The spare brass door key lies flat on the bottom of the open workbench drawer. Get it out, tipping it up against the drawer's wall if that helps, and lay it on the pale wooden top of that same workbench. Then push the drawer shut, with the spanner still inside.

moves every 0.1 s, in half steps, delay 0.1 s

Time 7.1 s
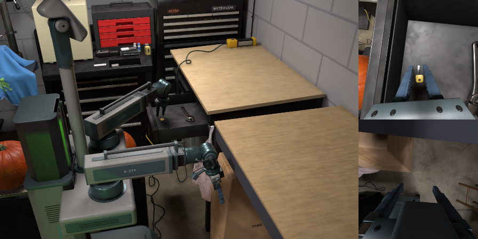C530 R538764542523597506522500402080e499703533 L464762722486594531591500541026e459703681

R498496498 L498496498
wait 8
R500498500 L500498500
R500500500 L500500500
R498504498 L500502498
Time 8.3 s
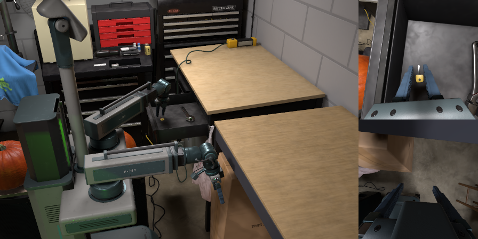C530 R538764542523597506522500402080e499703533 L464762722486594531591500541026e459703681

R498504498 L498504498
R500506498 L498506498
R500506500 L500506500
R500508500 L500506500
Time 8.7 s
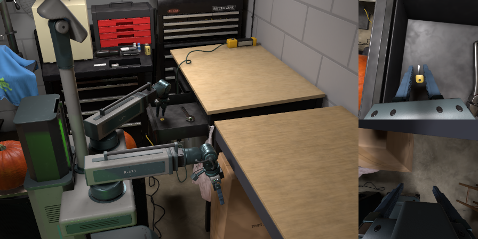C530 R538765542523597506522500402080e499704533 L464764722486594531591500541026e459704681

R498506500 L500506500
R498508498 L498508498
R498508498 L498508498
R500496500e500498500 L500498500e500498500
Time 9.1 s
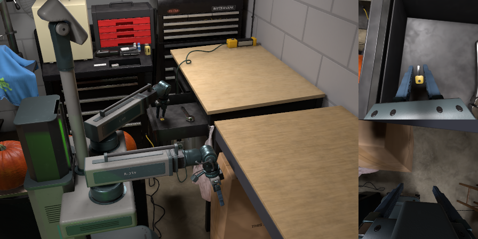C530 R538767542523597506522500402080e499706533 L464765722486594531591500541026e459706681

L500496502500500500500
hold
hold
hold
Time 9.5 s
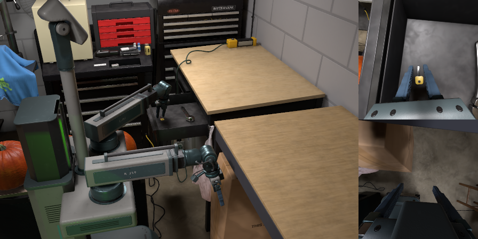C530 R538767542523597506522500402080e499706533 L464765723485594532591500541026e459706681

L500496500500500500496
hold
hold
hold
L498498498500500500496
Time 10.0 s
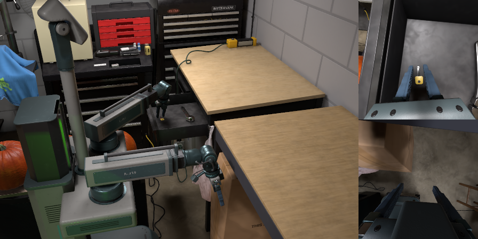C530 R538767542523597506522500402080e499706533 L464765723485594532591500541023e459706681

hold
L500498500500500500496
L500498500
L500498498500500500496
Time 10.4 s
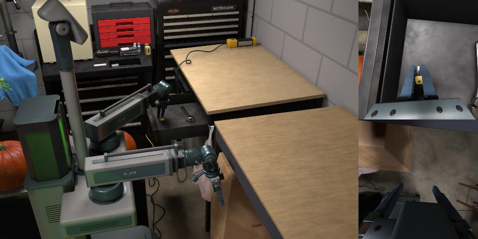C530 R538767542523597506522500402080e499706533 L464765723485594532591500541015e459706681

hold
L500498500500500500497
L498498500
L498498500500500500497
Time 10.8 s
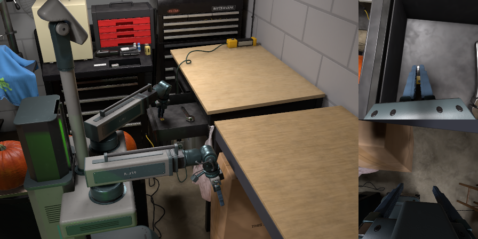C530 R538767542523597506522500402080e499706533 L464765723485594532591501541008e460706681

hold
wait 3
L498496498
hold
hold
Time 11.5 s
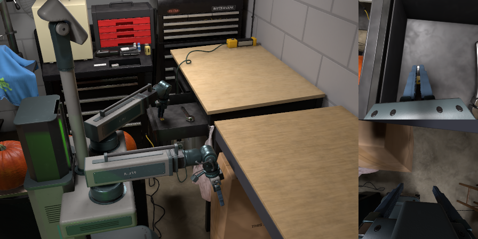C530 R538767542523597506522500402080e499706533 L464765723485594532591501541008e459706681

hold
R498494500 L500494498
R498486500e500488500 L500486498e498488498
R500476500e500478500 L500474498e498478498
R500464498e500466500 L498464500e498466498
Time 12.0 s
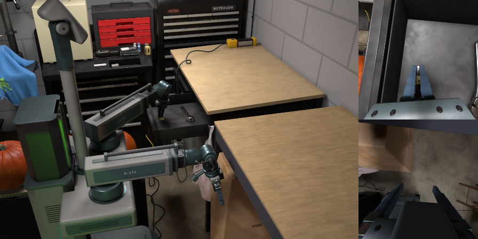C530 R538766542523597506522500402080e498705533 L464764722485594532591501541008e459705681

R500454498e498460500 L498454500e498460498
R498446498e496454498 L498444498e500454494
R498438500e492454498 L500436498e501454490
R500438500e494454498 L500438498e502454492
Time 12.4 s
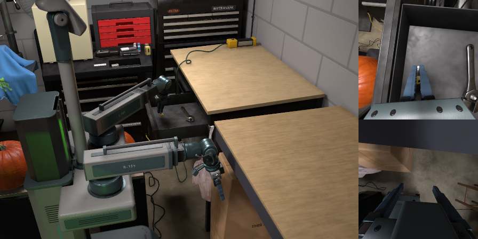C530 R538758542524597506522500402080e498697533 L464756722485593532591501541008e459697681

R500442500e498456500 L500442500498500498500e500456498
R500440498e498456500 L498440500e498456498
R498440498e498456500 L498442500e498456498
R498442498e498456500 L498442498e500456500
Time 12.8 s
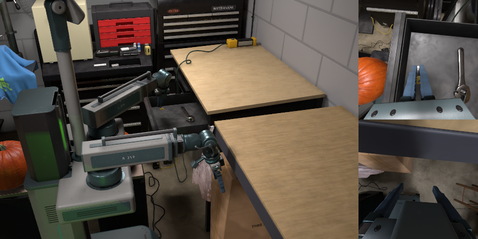C530 R538749542525597506522500402080e498687533 L464746722485593534591500541008e460687680

R498442500e500456500 L498444498e500456500
R500442500e500456500 L498444498e500456500
R500440498e498456500 L500442500e500456500
R500442498e500456500 L500442500e500456500
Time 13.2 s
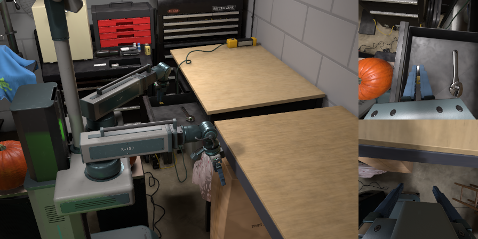C530 R538737542525597506522500402080e498677533 L464735722485593533591500541008e459677680

R498442498e498456500 L500442498e500456498
R498442500e498456500 L498444498e500456498
R498442500e498456500 L498442498e500456498
R500442500e500456500 L498444500e500456500
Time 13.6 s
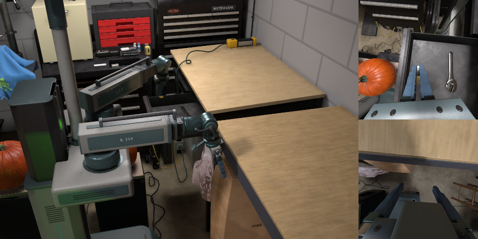C530 R538729542525597506522500402080e498667533 L464726722485593534591500541008e460667680

R500442498e500456500 L500444500e500456500
R500446498e502456500 L500446500e500456502
R498454498e506456502 L498454498e498456504
R498466498e504468502 L498468498e498468504
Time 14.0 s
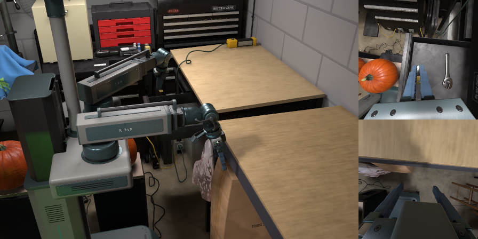C530 R538719542524597506522500402080e498657533 L464716723485593533591500541008e460657681

R498482500e502484500 L500482498e498484502
hold
hold
R500500498
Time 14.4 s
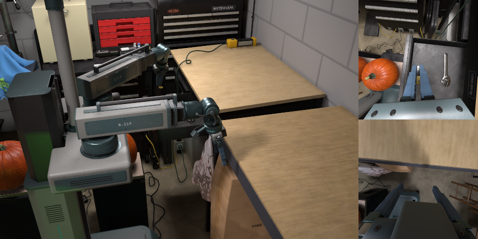C530 R538713542523597506522500402080e499652533 L464711722485594532591500541008e459652681

hold
hold
L522498507
L549498518500498498500
L578498528
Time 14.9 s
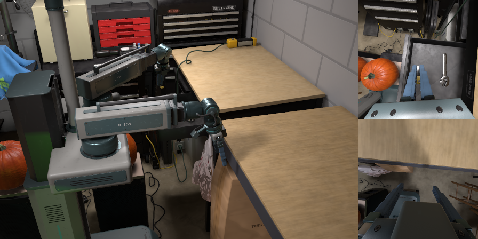C530 R538713542523597506522500402080e499652533 L467711724485594532591500541008e461652682

L594498533500498500500
L602498535
L602498535
L602498535
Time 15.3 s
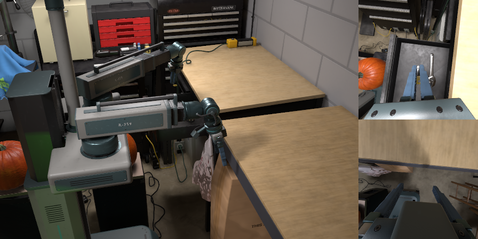C530 R538713542523597505522500402080e499652533 L487711731485594532591500542008e478652690

L602498535
L604498535
L602498535
L604496535
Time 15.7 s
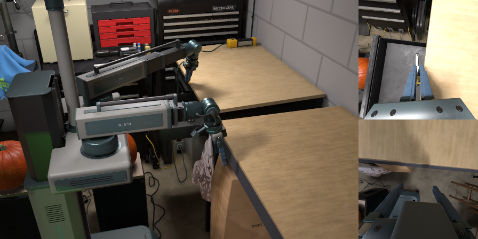C530 R538713542523597506522500402080e499652533 L507711738485594532591500542008e499652699

L598496533
L583496528
L561496521
L532496508
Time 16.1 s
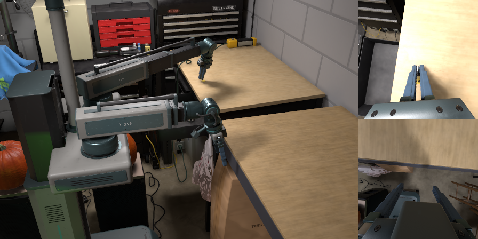C530 R538713542523597505522500402080e499652533 L529711746485594532591500542008e519652707

L508496502
hold
hold
hold
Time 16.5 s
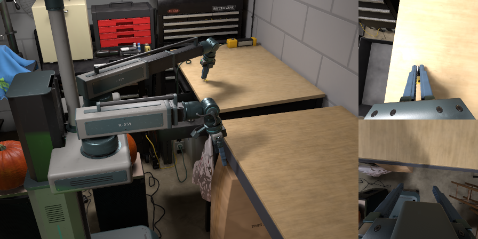C530 R538713542523597506522500402080e499652533 L532711747485594532591500542008e523652709

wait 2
R498500498 L498498498
R498502498 L498500498
R498504498 L498504498
R498506498 L498504498
R498506498 L498504498
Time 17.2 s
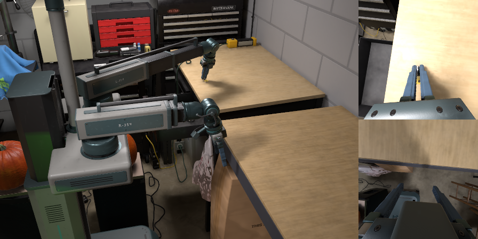C530 R538714542523597506522500402080e499653533 L532712747485594532591500542008e523653709

R498506498 L498504498
R498506498 L498504498
R498504500 L498504498
R498502500
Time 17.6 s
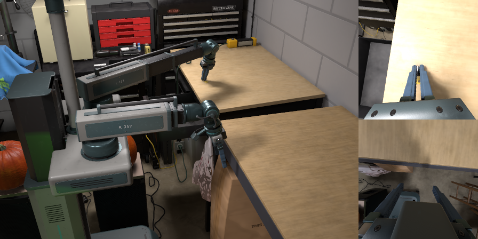C530 R538716542523597506522500402080e499655533 L532714747485594532591500542008e523655709

R498500498 L498500500
R498496498 L498496498
hold
hold
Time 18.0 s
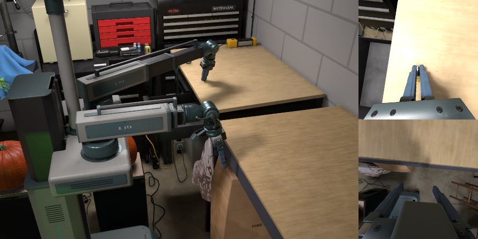C530 R538716542523597506522500402080e498655533 L532714746485594532591500542008e523655709

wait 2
L498496500500500500522
hold
L498496498
hold
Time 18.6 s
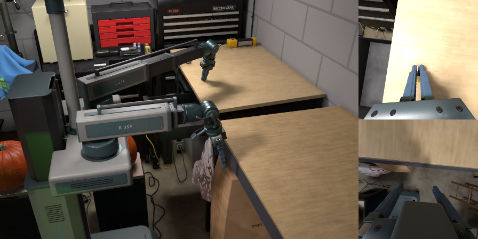C530 R538716542523597506522500402080e498655533 L532714747485594532591500542011e523655709

hold
hold
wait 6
R498494498 L498492498
R498484498e500486500 L498482498e500486498
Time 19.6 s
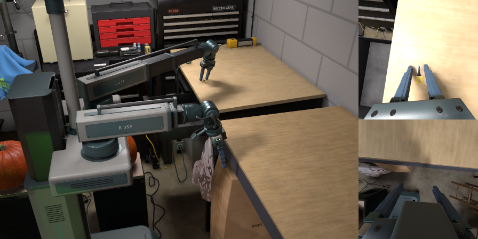C530 R538716542523597506522500402080e498655533 L532714747485594532591500542030e523655709

R498476498e500478500 L498474498e500478500
R498476498e500478500 L498474498e500478500
hold
hold
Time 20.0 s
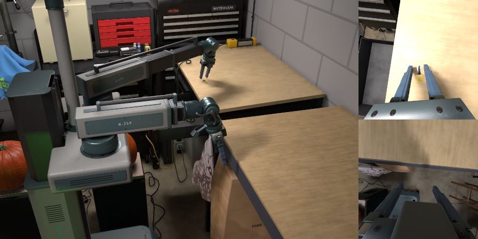C530 R538712542523597506522500402080e498652533 L532710746485594532591500542030e523652709

hold
hold
L480498491500492494500
L459500484501484486500
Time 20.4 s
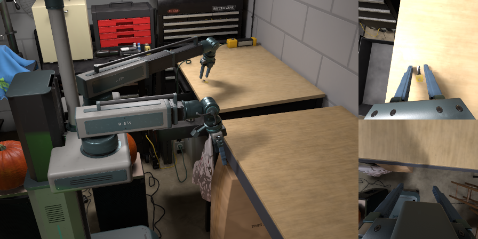C530 R538712542523597506522500402080e499651533 L531710746485594532591500543030e523651709

L439502475499478478500
L426502470499474474500
L420502468497472474500
R500498500 L420500466497472474500
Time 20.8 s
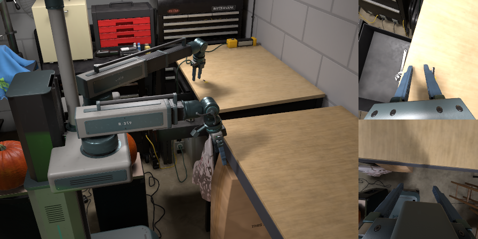C530 R538712542523597506522500402080e498651533 L520711742494595530582488555030e507651705

L420500468495470474500
L420498468493470474500
R498498498 L420498468493472476500
L420496468493472476500
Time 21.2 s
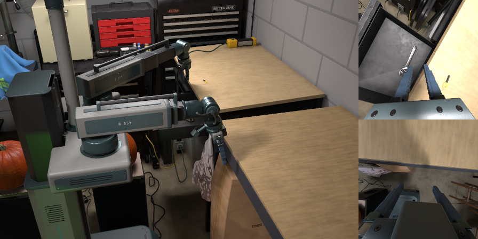C530 R538712542523597506522500402080e499651533 L502712734508596526563475574030e484651699

L420496468491472476500
L422494468491472476500
L422492468489472477500
L420492468487472477500
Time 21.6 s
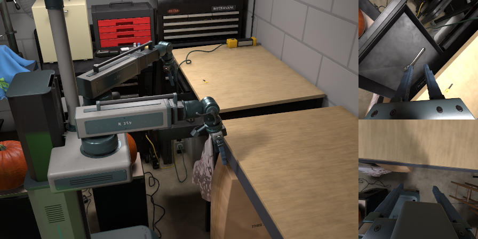C530 R538712542523597506522500402080e499651533 L485711728520596522541471587030e463651693

L420490468487472477500
L420490468487472479500
L420488468485472479500
L420488468485472479500
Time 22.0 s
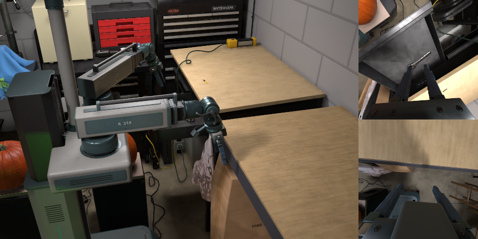C530 R538712542523597506522500402080e499651533 L468710721532593518517475595030e442651687

L422486468483472479500
L420486468483474479500
L420484468481474479500
L424484468481474481500
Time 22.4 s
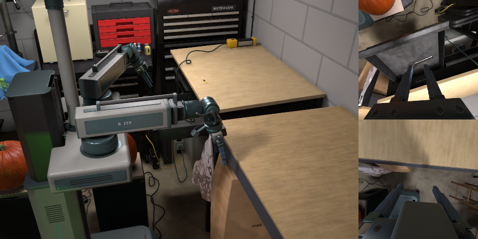C530 R538712542523597506522500402080e499651533 L453708715542590515497485599030e422651681

L437486473483480485500
L453488480487486489500
L471492489494492492500
L488496495498496498500
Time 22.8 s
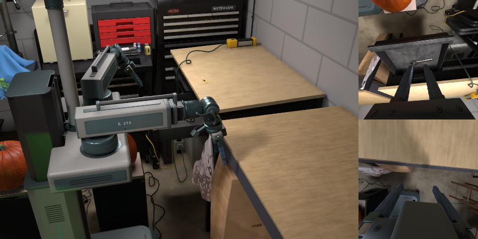C530 R538712542523597506522500402080e499651533 L439705709551585511480499598030e407651677

hold
L500498498500500500500
hold
hold
hold
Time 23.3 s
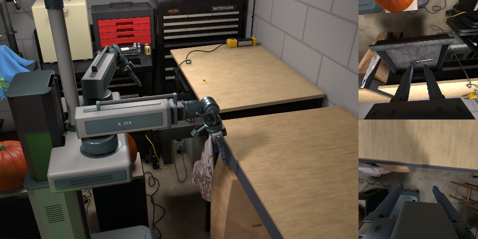C530 R538712542523597506522500402080e499651533 L438705709552585512479500598030e406651676

hold
R500502498 L500500500
R500510498e500512500 L500510500e500512502
R498522500e500522500 L500522500e500522502
R498534500e498534500 L498534498e500534500
R500544498e502542500 L498544498e502542500
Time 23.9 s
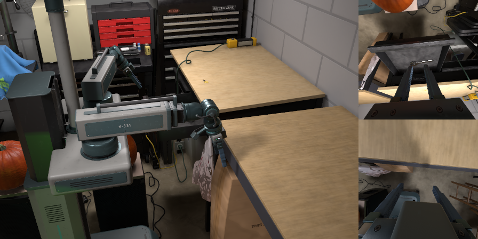C530 R538716542523597506522500402080e499654533 L439708709552585512479500598030e406654677

R500554498e506546500 L500552498e504546502
R500556498e506546502 L500554500e506546504
R500556500e504544502 L500554500e504544502
R500556500e502544502 L500554498e504544502
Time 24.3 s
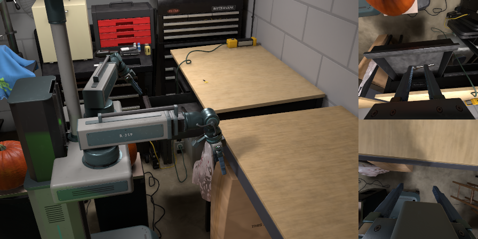C530 R538726542522597505522500402080e499663533 L438718709550586511479499598030e406663677

R498554498e500544500 L500550498e502544500
R498556498e500544500 L498552498e502544502
R500554498e500544500 L498550498e500544502
R500556500e502544500 L500552498e502544502
